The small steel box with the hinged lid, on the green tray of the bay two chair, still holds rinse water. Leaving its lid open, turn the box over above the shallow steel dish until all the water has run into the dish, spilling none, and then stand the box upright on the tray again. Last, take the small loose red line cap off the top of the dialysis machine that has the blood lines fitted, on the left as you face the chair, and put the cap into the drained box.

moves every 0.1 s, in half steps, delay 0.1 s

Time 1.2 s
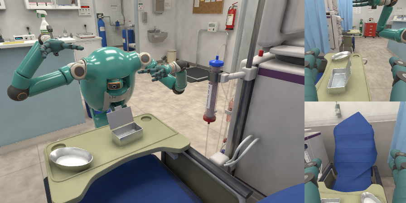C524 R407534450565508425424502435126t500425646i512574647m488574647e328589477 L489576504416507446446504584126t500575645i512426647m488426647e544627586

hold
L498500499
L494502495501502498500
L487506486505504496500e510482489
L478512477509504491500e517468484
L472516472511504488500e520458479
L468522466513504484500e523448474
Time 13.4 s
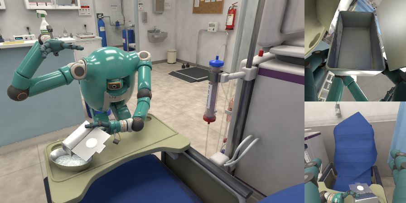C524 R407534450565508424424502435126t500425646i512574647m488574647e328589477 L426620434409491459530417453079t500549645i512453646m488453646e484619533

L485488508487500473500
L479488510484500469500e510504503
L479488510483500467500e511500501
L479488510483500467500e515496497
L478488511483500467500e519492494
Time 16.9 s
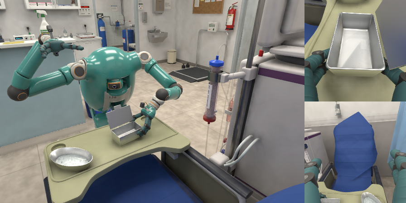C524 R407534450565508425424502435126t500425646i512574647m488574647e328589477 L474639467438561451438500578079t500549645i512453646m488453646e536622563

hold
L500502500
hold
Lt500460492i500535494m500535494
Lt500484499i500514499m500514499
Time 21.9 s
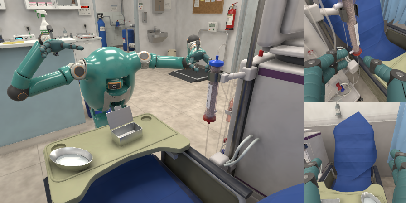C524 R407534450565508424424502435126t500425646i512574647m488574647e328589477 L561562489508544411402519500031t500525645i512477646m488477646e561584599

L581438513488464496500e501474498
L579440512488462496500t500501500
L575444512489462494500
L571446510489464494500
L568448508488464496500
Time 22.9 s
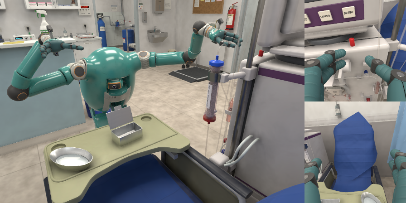C524 R407534450565508424424502435126t500425646i512574647m488574647e328589477 L599534494564525427423518439036t500527645i512474647m488474647e561571590

hold
hold
L510504489499500497500
L520508479496500495500
L526512471494500495500
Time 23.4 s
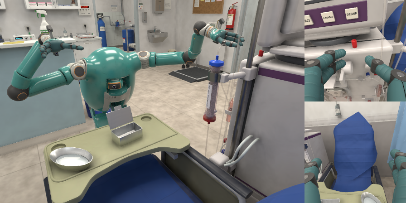C524 R407534450565508424424502435126t500425646i512574647m488574647e328589477 L601534492564523427423519438036t500527645i512474647m488474647e560572589

L528512467492500494500
L533512463491498491500
L536514460491498491500
L535512462490500493500
L534510466490500493500
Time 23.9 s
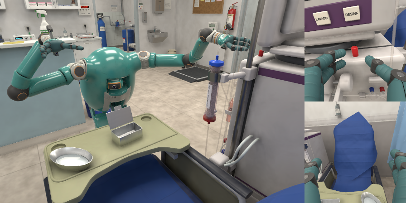C524 R407534450565508424424502435126t500425646i512574647m488574647e328589477 L610537482566513426425519437036t500527645i512474647m488474647e559576583

L530508468493500492500
L524506472495500493500
L519504476494500495500
L516502481
L511502488496500498500
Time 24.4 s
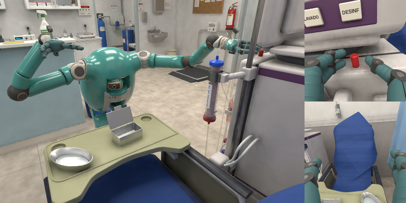C524 R407534450565508424424502435126t500425646i512574647m488574647e328589477 L616538476566506425426519436036t500527645i512474647m488474647e558578578

L509500491
L506500497498500499500
L501500498
hold
hold
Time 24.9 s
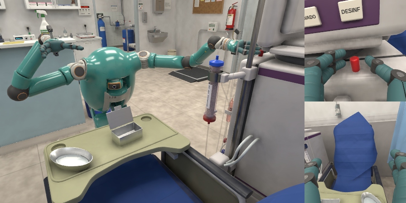C524 R407534450565508424424502435126t500425646i512574647m488574647e328589477 L618538474566504425426519435036t500527645i512474647m488474647e557578576

Lt500492500i500509500m500508500
Lt500498500i500501500m500501500
Lt500495499i500504499m500504499
Lt500495500i500506500m500505500
Lt500496500i500505500m500505500
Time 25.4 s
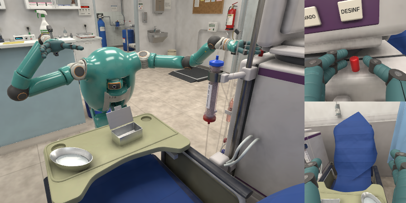C524 R407534450565508424424502435126t500425646i512574647m488574647e328589477 L618538474566504425426519435025t500521645i512479646m488479646e557578576

Lt500496500i500505500
Lt500496500i500504500m500505500
Lt500499500i500502500m500501500
Lt500496499i500504499m500504499
Lt500499500i500501500m500501500
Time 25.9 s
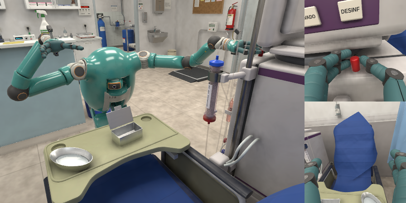C524 R407534450565508424424502435126t500425646i512574647m488574647e328589477 L618538474566504425426519435015t500517645i512485647m488484646e557578576

Lt500496499i500503499m500503499
Lt500494498i500505498m500505498
Lt500493497m500506498
Li500505499m500507498
Lt500495498
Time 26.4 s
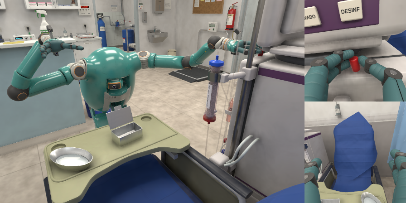C524 R407534450565508424424502435126t500425646i512574647m488574647e328589477 L618538474566504425426519435009t500513644i512490645m488485646e557578576

hold
Lm500508498
L499498502
L495494504
L490490511504500502500
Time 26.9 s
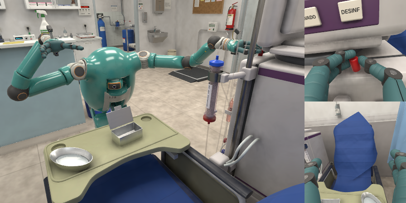C524 R407534450565508424424502435126t500425646i512574647m488574647e328589477 L617538474566504425426519435008t500513644i512493645m488485647e557577576

L486488518504500505500t500496499
L481488524506500505500i500499500m500507498
L474490529510500507500t500497499m500506498e505490516
L468490535512500511500t500497499i500498500m500505498e504490518
L463490541513500514500t500498500i500498501m500504499
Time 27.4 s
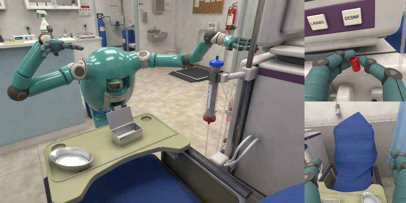C524 R407534450565508425424502435126t500425646i512574647m488574647e328589477 L611535481566514426425519437009t500514644i512492645m488485647e559575580

L459490544515500515500t500499500i500498501
L462490543516500513500
L466492539514500512500
L470494532512500511500
L479496523509500509500t500499500i500499501m500503499
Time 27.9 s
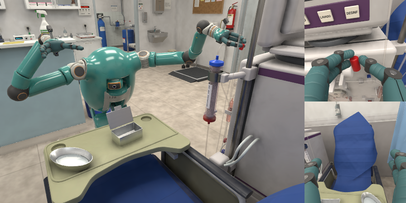C524 R407534450565508425424502435126t500425646i512574647m488574647e328589477 L602534492564530429423519439010t500515645i512490645m488485647e560569586

Li500498501
L499500502m500502499
hold
hold
L478512495501502503500t500499500
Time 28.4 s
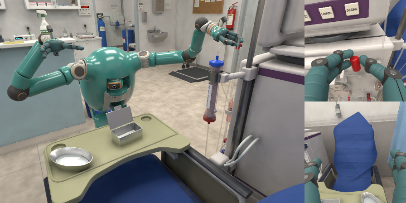C524 R407534450565508425424502435126t500425646i512574647m488574647e328589477 L601534494563533430423518439012t500515646i512489646m488485647e560568586

L454526489503504508500
L434538484505506512500
L424544481507506513500
L416548479507506513500
L412548479508506515500
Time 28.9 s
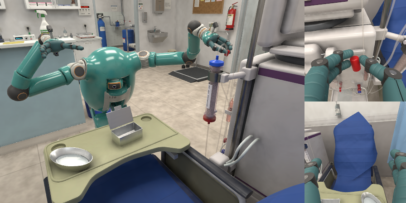C524 R407534450565508424424502435126t500425646i512574647m488574647e328589477 L582544490556542428418513444012t500516646i512489646m488485646e559571584

L412548479508508515500
L412548479508508515500m500501500
L412550479508506515500e490520463
L412548479507506517500e486520457
L412548479507508517500e485518459
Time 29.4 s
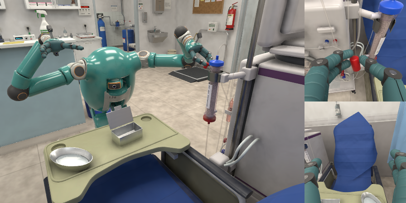C524 R407534450565508424424502435126t500425646i512574647m488574647e328589477 L558558484544554429414504449012t500515646i512489646m488485647e557576575

L412548479508508515500e484518458
L412548479508508515500
L412548479508508515500e484508465
L412546479508508515500e486500470
L412548479507508517500e482506466
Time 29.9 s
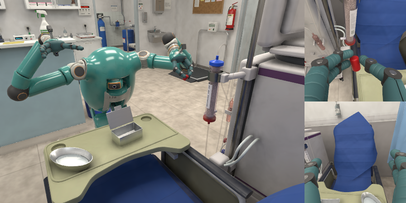C524 R407534450565508424424502435126t500425646i512574647m488574647e328589477 L536570479532564430411496455012t500515646i512489646m488485647e554579567

L412548479509508518500e476518459
L412550479509508518500e476512460
L412550479507508517500e477504466
L414550480507508517500e474510464
L414550480509508518500
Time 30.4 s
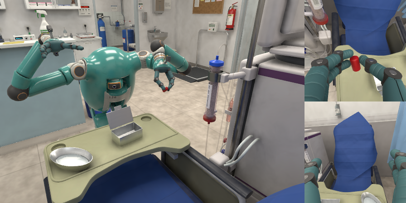C524 R407534450565508424424502435126t500425646i512574647m488574647e328589477 L509585473514573433409483462012t500515646i512489646m488485647e546582555

L414552478510510519500
L414552478508510520500t500499499
L414554480508510520500
L415554481510508521500
L416556479510510521500
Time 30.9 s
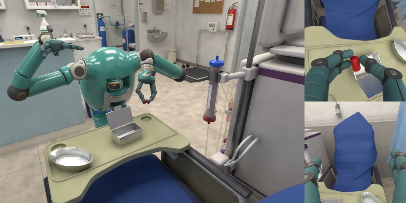C524 R407534450565508424424502435126t500425646i512574647m488574647e328589477 L487598468497579439410471467012t500515645i512489646m488485647e539589546

L421556479510510521500
L428554483510510521500
L439546487508508520500
L456534489505506516500
L476520494503504508500
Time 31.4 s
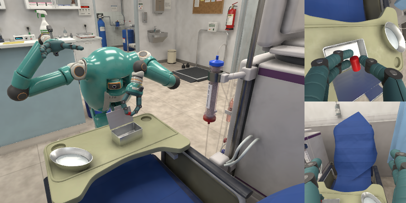C524 R407534450565508424424502435126t500425646i512574647m488574647e328589477 L467613463475582448415456471012t500515645i512489646m488485647e528600540

Lm500502499
hold
hold
Lt500498500
L498502499t500497499i500500499m500503499
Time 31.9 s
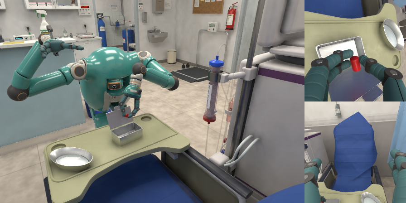C524 R407534450565508424424502435126t500425646i512574647m488574647e328589477 L466614463474582448415455472012t500515645i512489646m488485647e527601540

L496508495507500495500
L491518491513500489500
L489524487516500481500
L487528486520500479500t500496499i500502500m500505499
L489532487522500480500
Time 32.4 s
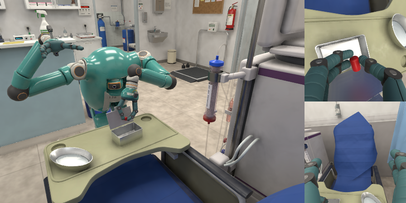C524 R407534450565508424424502435126t500425646i512574647m488574647e328589477 L464618461483588457411467468011t500515645i512489645m488485647e523597536

L489536487522500480500t500495498m500506498
L492542489518500482500t500497499m500505499
L494548490511500488500t500498499m500504499
L496550491t500499500i500499501e481522497
L497546492m500503499e489530503
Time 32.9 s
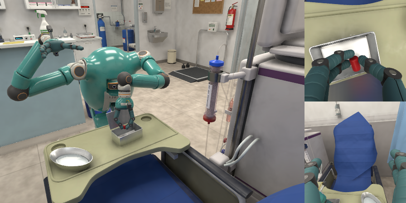C524 R407534450565508424424502435126t500425646i512574647m488574647e328589477 L462631458497596471408486464010t500514645i512490646m488485647e511595529

L499540493t500499500
L498532495i500499500
L499524497
L499516497t500499500
L501510498
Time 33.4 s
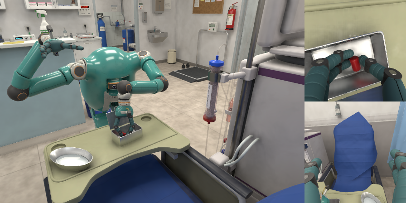C524 R407534450565508424424502435126t500425646i512574647m488574647e328589477 L462639456497596471408486464011t500515646i512489646m488485647e510599529

L500504500
Lm500502499
hold
Lt500499499
Lt500499500m500501500
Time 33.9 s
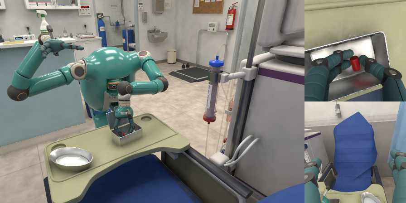C524 R407534450565508425424502435126t500425646i512574647m488574647e328589477 L462640456496596471408486464012t500515646i512489646m488485647e510599529

Lt500501500i500499500m500499500
Lt500502500i500497500m500498500
Lt500504500i500496500m500496500
Lt500505500i500495500m500495500
Lt500508500i500490500m500493500
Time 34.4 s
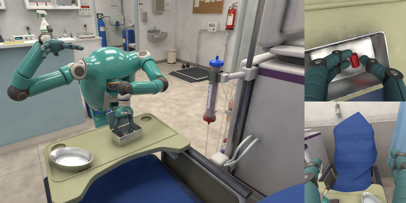C524 R407534450565508424424502435126t500425646i512574647m488574647e328589477 L462640456496596471408486464019t500519646i512485646m488481647e510599529

hold
hold
Lt500501500
L500498500
L501486503
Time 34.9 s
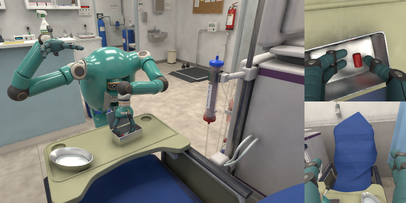C524 R407534450565508424424502435126t500425646i512574647m488574647e328589477 L462639456497596471408486464032t500525646i512477646m488476647e510599529

L500470504
L501454507
L503442508
L507428513
L510418519496500503500
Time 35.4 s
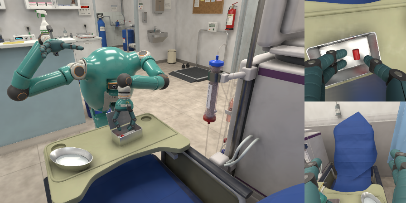C524 R407534450565508425424502435126t500425646i512574647m488574647e328589477 L462626459497596471408486464032t500525646i512477646m488476647e512592528

L517416524490500511500
L525420526484500519500
L532430530479500523500e560514536
L537442533476500524500
L541454535480500521500
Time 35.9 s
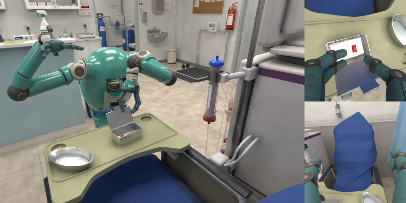C524 R407535450565508425424502435126t500425646i512574647m488574647e328590477 L468607465484589458411468467032t500525646i512477646m488476647e522591534

L543462534485500517500
L539474529490500511500
L531484523495500504500
L519492512
hold
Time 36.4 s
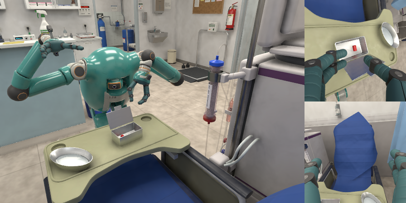C524 R407534450565508425424502435126t500425646i512574647m488574647e328589477 L478599473475582448415455471032t500525646i512477646m488476647e536595545

hold
hold
hold
hold
hold
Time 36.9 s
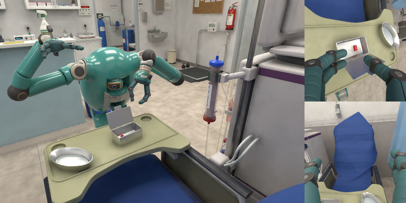C524 R407534450565508425424502435126t500425646i512574647m488574647e328589477 L478599473475582448415456471032t500525646i512477646m488476647e536595545

hold
hold
hold
hold
hold
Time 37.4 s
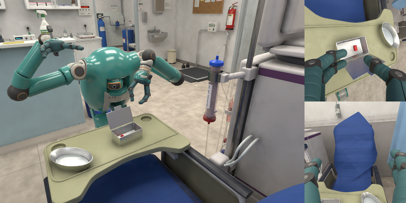C524 R407534450565508425424502435126t500425646i512574647m488574647e328589477 L478599473475582448415456471032t500525646i512477646m488476647e536595545

hold
hold
hold
hold
hold
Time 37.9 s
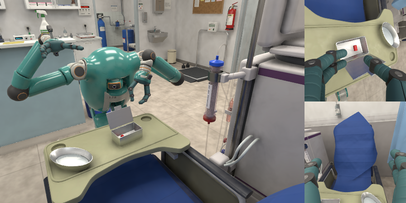C524 R407534450565508425424502435126t500425646i512574647m488574647e328589477 L478599473475582448415456471032t500525646i512477646m488476647e536595545

hold
hold
hold
hold
hold
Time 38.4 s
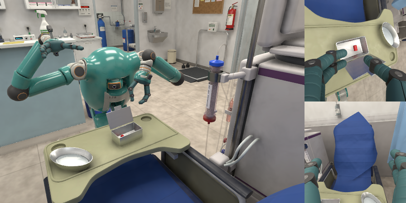C524 R407534450565508425424502435126t500425646i512574647m488574647e328589477 L478599473475582448415456471032t500525646i512477646m488476647e536595545

done
